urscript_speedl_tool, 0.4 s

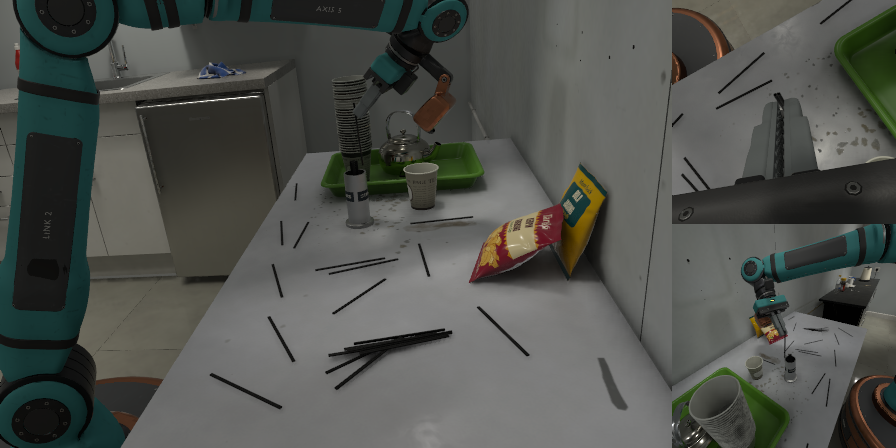R 26 203 1039, -61 73 31, 44 -2 90, 3. Camera 431, -4 38 92, 99 11 0

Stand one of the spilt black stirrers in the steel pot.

speedl(in_tool([-0.063, -0.011, 0.067, 0.01, 0.03, 0.02]), a=5)
rq_move(255)
